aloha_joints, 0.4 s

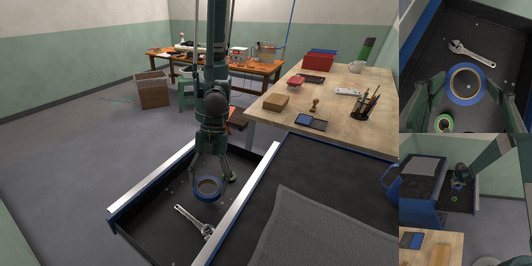R joints 58 43 143 -4 70 12, 504 -808 87, 12 -33 -94, -94 -35 0, 110. Torso joints 181. Camera 780 -1216 661, -50 66 -56, 81 59 -2
[1.019, 0.742, 2.490, -0.068, 1.221, 0.208, 0.67, 0.181]

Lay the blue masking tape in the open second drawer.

[1.022, 0.814, 2.552, -0.069, 1.234, 0.207, 0.61, 0.181]
